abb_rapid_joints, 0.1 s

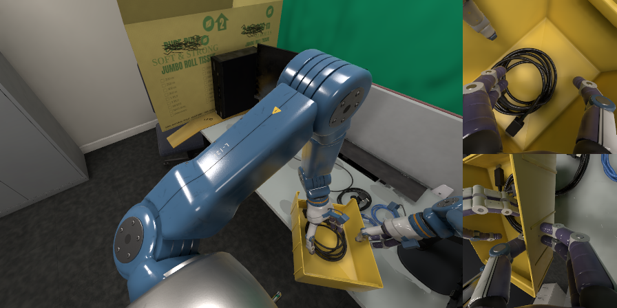R joints 105 -17 50 32 -72 44, 581 22 144, -36 35 -87, 63 -59 -50, 0, tips 0 -9 144, 12 8 145, -12 8 145. L joints 126 -3 108 66 -35 -58, 499 95 130, 0 -49 -87, -100 -1 1, 107, tips 0 63 146, 12 -61 147, -12 -61 147. Torso joints 757. Camera 127 67 770, 38 58 -72, 82 -57 -2
T_ROB_R: MoveAbsJ [105.2,-17.4,50.2,31.9,-72.1,44.4], vmax, fine, tool0;
T_ROB_R: g_MoveTo 0.0;
T_ROB_R: Set_thumb [0.0,-8.9,144.1];
T_ROB_R: Set_index [11.5,8.1,145.1];
T_ROB_R: Set_middle [-11.5,8.2,145.5];
T_ROB_L: MoveAbsJ [126.2,-3.3,107.6,65.9,-34.9,-57.8], vmax, fine, tool0;
T_ROB_L: g_MoveTo 107.5;
T_ROB_L: Set_thumb [0.0,63.4,146.0];
T_ROB_L: Set_index [11.5,-61.2,147.0];
T_ROB_L: Set_middle [-11.5,-61.1,146.9];
Set_torso [757.1];

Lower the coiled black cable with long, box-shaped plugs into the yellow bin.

T_ROB_R: MoveAbsJ [105.1,-17.1,50.7,32.4,-72.8,44.1], vmax, fine, tool0;
T_ROB_R: Set_thumb [0.0,14.8,129.7];
T_ROB_R: Set_index [11.5,-12.8,134.2];
T_ROB_R: Set_middle [-11.5,-13.9,133.5];
T_ROB_L: MoveAbsJ [132.7,-2.8,109.4,61.7,-37.4,-55.3], vmax, fine, tool0;
T_ROB_L: g_MoveTo 92.6;
T_ROB_L: Set_thumb [0.0,57.4,146.0];
T_ROB_L: Set_index [11.5,-50.2,147.0];
T_ROB_L: Set_middle [-11.5,-50.1,146.9];
